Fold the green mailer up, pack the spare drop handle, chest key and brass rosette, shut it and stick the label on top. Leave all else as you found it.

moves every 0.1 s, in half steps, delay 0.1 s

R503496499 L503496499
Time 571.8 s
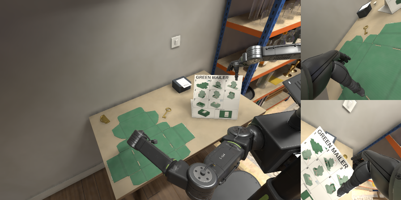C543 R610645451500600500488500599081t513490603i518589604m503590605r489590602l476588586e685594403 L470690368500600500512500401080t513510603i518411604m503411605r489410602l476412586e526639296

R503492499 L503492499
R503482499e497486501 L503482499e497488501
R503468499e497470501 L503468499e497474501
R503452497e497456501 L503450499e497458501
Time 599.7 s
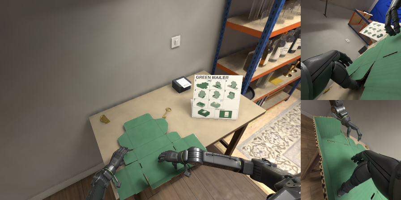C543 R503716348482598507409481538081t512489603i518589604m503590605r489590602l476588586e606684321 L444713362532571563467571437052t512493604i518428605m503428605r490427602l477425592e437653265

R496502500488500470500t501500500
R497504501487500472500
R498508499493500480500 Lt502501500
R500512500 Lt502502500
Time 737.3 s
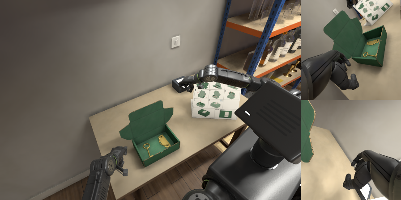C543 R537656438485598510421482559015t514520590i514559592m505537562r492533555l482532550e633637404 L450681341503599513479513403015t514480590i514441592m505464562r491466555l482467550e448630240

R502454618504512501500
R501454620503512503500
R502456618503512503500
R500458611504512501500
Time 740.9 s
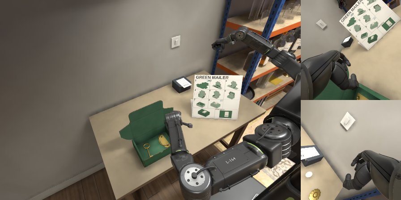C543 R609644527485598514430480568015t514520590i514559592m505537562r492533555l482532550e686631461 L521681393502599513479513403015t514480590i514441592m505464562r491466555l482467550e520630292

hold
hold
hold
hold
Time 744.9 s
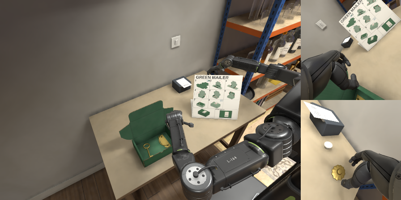C543 R612703527500600500428501569053t512508604i520575606m505572605r492533556l482533550e682651458 L522681394503599513479513403015t514480590i514441592m505464562r491466555l482467550e521630292

Ri500501500r500501500l500499500
Ri500498500
R501510498
R497548501i500497500
R496580500
R496574500
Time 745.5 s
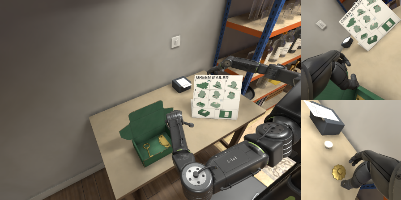C543 R612705527500600500428501569053t512507604i520573605m505572605r492534556l482532550e680652458 L522681393503599513479513403015t514480590i514441592m505464562r491466555l482467550e521630292

R498546499
R503524499502500501500
R508516490
R525508469
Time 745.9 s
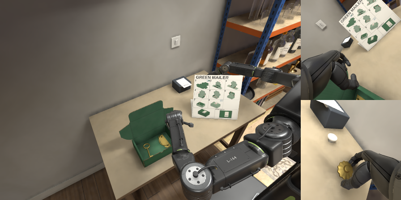C543 R611716527500600500428500569053t512507604i520572605m505572605r492534556l482532550e676656456 L522681394503599513479513403015t514480590i514441592m505464562r491466555l482467550e521630292

R540502447
R552500432
R556500427e596494483
R556500427m500498500e587486484
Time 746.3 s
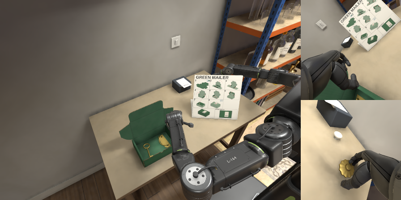C543 R616717520500600501428499569053t512507604i520572605m505573605r492534556l482532550e687657455 L522681393503599513479513403015t514480590i514441592m505464562r491466555l482467550e521630292

R555500425
R555500425
R554498426m501499500
R554498426
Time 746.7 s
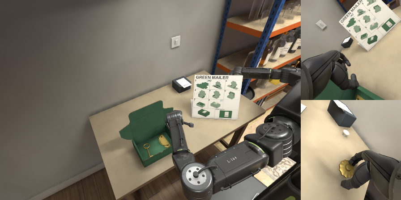C543 R625717508500600501428499569053t512507604i520572605m505572605r492534556l482532550e703654451 L522681394503599513479513403015t514480590i514441592m505464562r491466555l482467550e521630292

R554498426
R554500426m500499501
R552500426
R548500426498508499500
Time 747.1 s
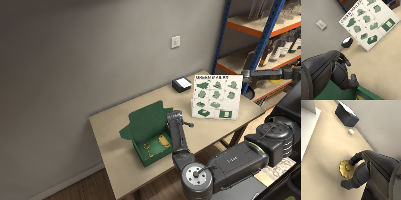C543 R634717496500600501428499569053t512507604i520572605m506572605r492534556l482532550e715649447 L522681394503599513479513403015t514480590i514441592m505464562r491466555l482467550e521630293

R543500427498516499500
R539500427496522499500
R533500436496520499500m499499500
R523500457498514499500
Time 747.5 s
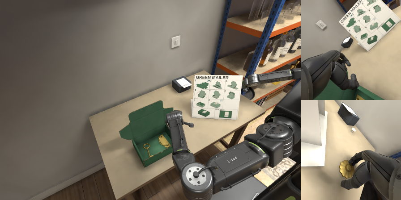C543 R642717483499600501433499575053t512507604i520572605m506572606r492534556l482532550e724644443 L522681393503599513479513403015t514480590i514441592m505464562r491466555l482467550e521630293

Rm499498500
R505500491498502499500
hold
hold
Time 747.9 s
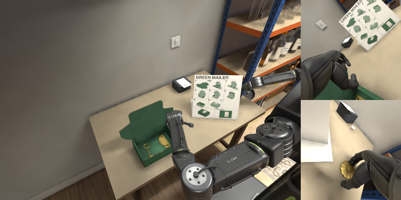C543 R644717478499600501438499579053t512507604i520572605m505573605r492534556l482532550e726642441 L522681393503599513479513403015t514480590i514441592m505464562r491466555l482467550e521630293

Rm501498500
hold
B498500500
B496501500
Rm500498500 B495501500
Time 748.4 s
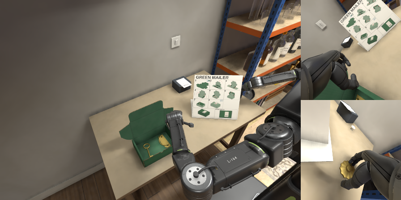C543 R645717478500600500438499578053t512507604i520572605m505573605r492534556l482532550e726642441 L522681393503599513479513403015t514480590i514441592m505464562r491466555l482467550e521630292

B494501500
B492501500
B491501500
B491502500
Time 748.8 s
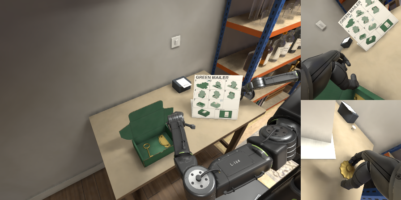C543 R646717475500600500438500578053t512507604i520572605m505572605r492534556l482532550e728642439 L524681391503599513479513403015t514480590i514441592m505464562r491466555l482467550e522630290

B490502500
R501500498 B490502500
B490501500
B490501500
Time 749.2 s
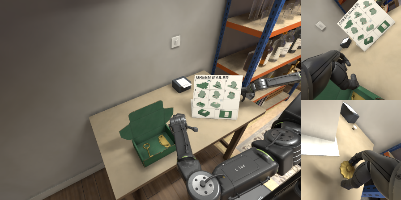C543 R648717471500600500438500578053t512507604i520572605m505572605r492534556l482532550e729642435 L526681387503599513479513403015t514480590i514441592m505464562r491466555l482467550e524630286

B490502501
B491502501
Rm500497500 B491501500
B492501500
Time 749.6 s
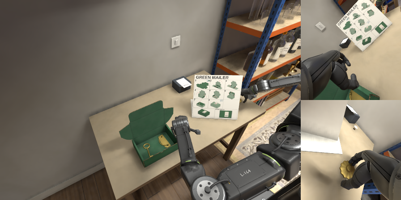C543 R650717467500600500438499578053t512507604i520572605m505572605r492534556l482532550e731642431 L528681383503599513479513403015t514480590i514441592m505464562r491466555l482467550e526630282

B494501500
B496501500
B497501500
hold
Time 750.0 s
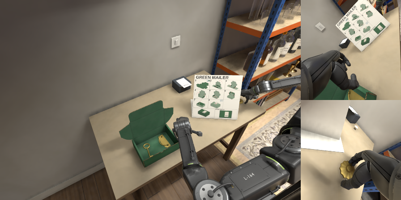C543 R651717465500600500438500578053t512507604i520572605m505572605r492534556l482532550e733642429 L529681381503599513479513403015t514480590i514441592m505464562r491466555l482467550e528630280

B499500500
B498500500
Rm500499501 B497500500
B496501500
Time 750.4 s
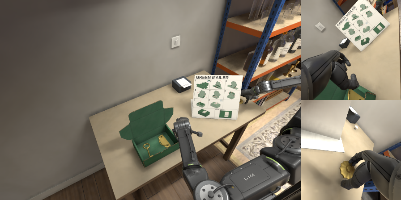C543 R651717465500600500438500578053t512507604i520572605m505572605r492534556l482532550e733642428 L529681380503599513479513403015t514480590i514441592m505464562r491466555l482467550e528630279

B494501500
B493501500
Rm500497500 B492501500
B491502500
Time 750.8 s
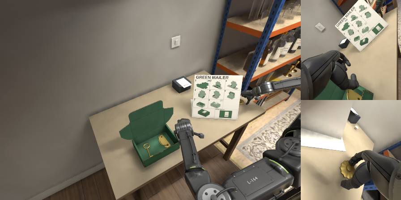C543 R653717462500600500438499578053t512507604i520572605m505573606r492534556l482532550e734642426 L530681378503599513479513403015t514480590i514441592m505464562r491466555l482467550e529630277

Rm500496500 B490502500
B490501500
B490501500
B490502500
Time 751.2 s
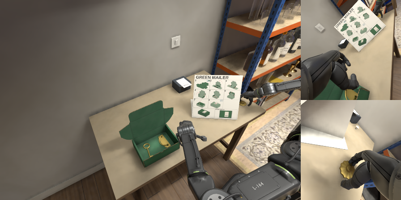C543 R655717459500600500438499578053t512507604i520572605m505572605r492534556l482532550e736642423 L532681374503599513479513403015t514480590i514441592m505464562r491466555l482467550e531630274

B490502500
B490502500
B491501500
Rm501497500 B492501500
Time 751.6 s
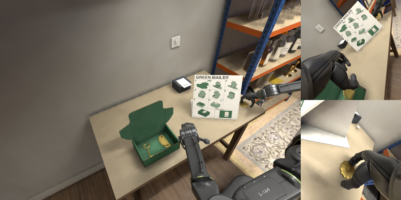C543 R657717455500600500438499578053t512507604i520572605m505572605r492534556l482532550e738642419 L534681370503599513479513403015t514480590i514441592m505464562r491466555l482467550e533630270

B493501500
B494501500
Rm500498500 B496501500
B498501500
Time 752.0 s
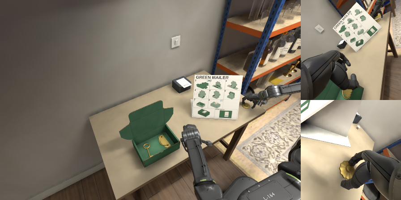C543 R658717452500600500438499578052t512507604i520572605m506571605r492534556l482532550e740642416 L536681368503599513479513403015t514480590i514441592m505464562r491466555l482467550e535630267

hold
B499500500
Rm500499501 B498500500
B496500500
